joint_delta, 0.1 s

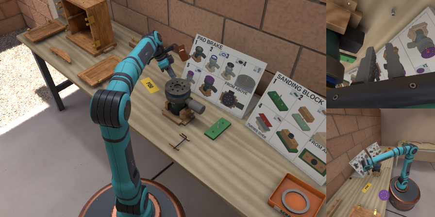R joints -24 -2 105 -28 83 83, 608 132 137, 13 -46 -88, 82 55 -17, 18. Base. Camera -327 -559 1084, 54 45 -71, 60 -80 -5

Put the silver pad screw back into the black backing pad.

R499524556432418686500 B500500500
